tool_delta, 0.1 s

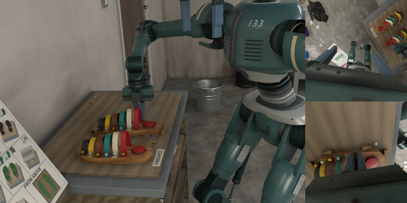R -87 554 1213, 0 100 0, 98 0 -18, 10. L 105 162 839, 0 100 0, -50 0 87, 110. Base. Camera 605, -3 38 93, 100 7 0

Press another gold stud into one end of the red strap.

R500500501500500500515 L500500500 B500500500
